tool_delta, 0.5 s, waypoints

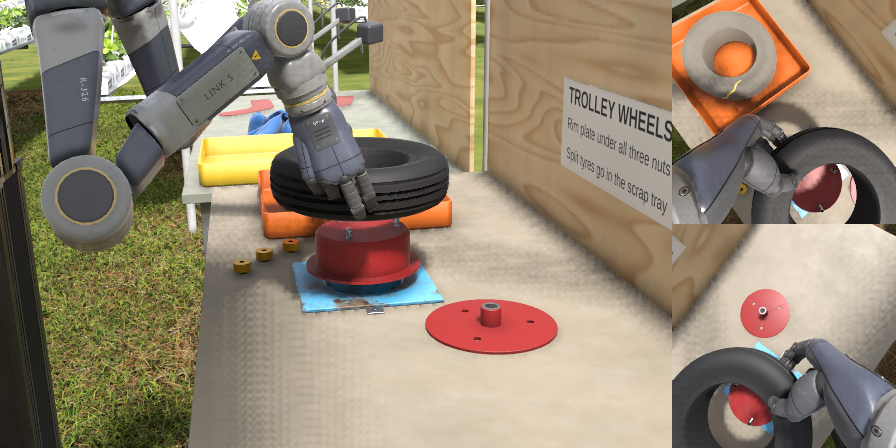R 14 276 1096, 17 67 72, 31 66 -69, 53, tips 16 17 124, 23 86 125, 6 85 125, -10 41 61, -21 39 56. L 0 273 1316, 32 68 -66, -16 -65 -74, 51, tips 16 -18 125, 21 -83 125, 4 -85 126, -13 -77 122, -27 -77 109. Base. Camera 457, -1 29 96, 100 3 0

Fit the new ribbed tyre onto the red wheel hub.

R484535525502500499485t501515498i499484499m500487498r500500500l500500500 L484483543498500501485t500496500i500508500m500507499r500502500l500500500 B500500500
